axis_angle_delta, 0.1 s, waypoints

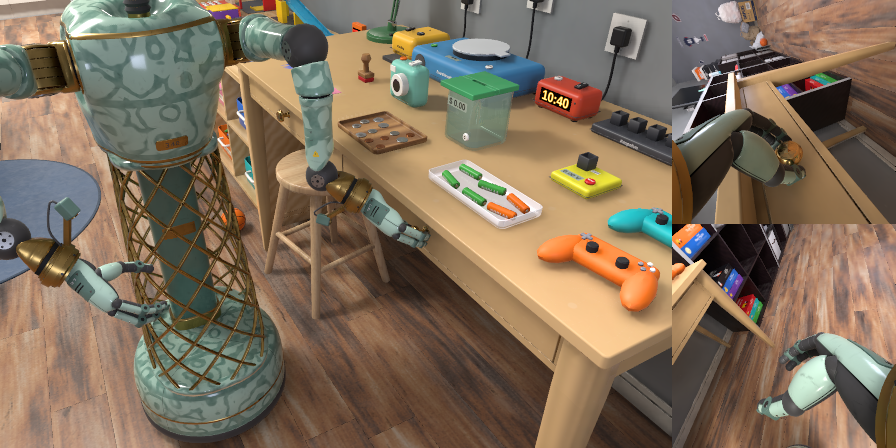R 414 -112 66, -25 87 -43, 87 0 -50, 52, tips 13 7 105, 18 72 105, 3 72 105. L 442 343 29, 0 82 -57, -100 0 0, 28, tips 13 -18 105, 18 -62 106, 3 -55 106. Camera 1099 -138 584, -75 37 -55, 45 89 -2

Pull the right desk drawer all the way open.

right position: 0.0 0.0 -0.1; rotation: 0.95 0.06 -0.30 0.4; gripper: 5.3; thumb: 0.0 0.0 0.0; index: 0.0 0.0 0.0; middle: 0.0 0.0 0.0
left position: 0.1 -0.1 0.0; rotation: -0.79 0.39 0.48 0.7; gripper: 2.5; thumb: -0.1 0.0 0.0; index: 0.0 0.1 0.0; middle: 0.0 0.6 -0.1
